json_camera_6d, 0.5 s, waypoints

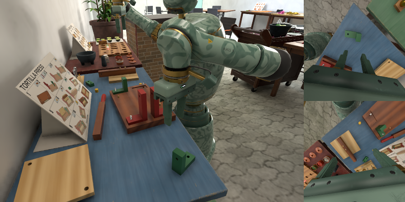R -175 -416 1006, 3 86 51, -10 51 -86, 110. L 63 46 495, 3 85 52, -75 36 -56, 40. Base. Camera 483, -3 -86 -51
{"right": {"position": [-0.175, -0.416, 1.006], "rotation": [0.994, 0.025, -0.103, -0.101, 0.509, -0.855], "gripper": 0.110}, "left": {"position": [0.063, 0.046, 0.495], "rotation": [0.663, 0.373, -0.648, -0.748, 0.364, -0.556], "gripper": 0.040}, "base": [0.000, 0.000, 0.000]}

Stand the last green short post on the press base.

{"right": {"position": [-0.175, -0.416, 1.006], "rotation": [0.994, 0.025, -0.103, -0.101, 0.509, -0.855], "gripper": 0.110}, "left": {"position": [0.082, 0.128, 0.507], "rotation": [0.720, 0.338, -0.606, -0.694, 0.387, -0.608], "gripper": 0.040}, "base": [0.000, 0.000, 0.001]}
